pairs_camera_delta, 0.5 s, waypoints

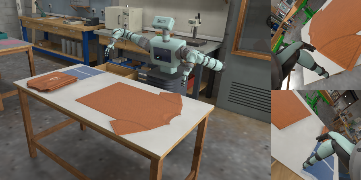R -230 -328 2146, -3 91 40, -61 30 -73, 81, tips 13 -10 103, 18 89 104, 3 90 105. L 371 -58 1760, 0 89 46, 43 -41 80, 81, tips 13 10 103, 18 -89 104, 3 -90 105. Base. Camera 1575, 3 -92 -40

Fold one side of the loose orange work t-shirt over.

R: position x=-1 y=+0 z=+0 thumb thumb_x=+0 thumb_y=+0 thumb_z=+0 index index_x=+0 index_y=+0 index_z=+0 | L: position x=-66 y=+40 z=+42 rotation rx=-3.2 ry=-7.1 rz=-2.0 | base forward=+0 left=+0 turn_left=+0.0
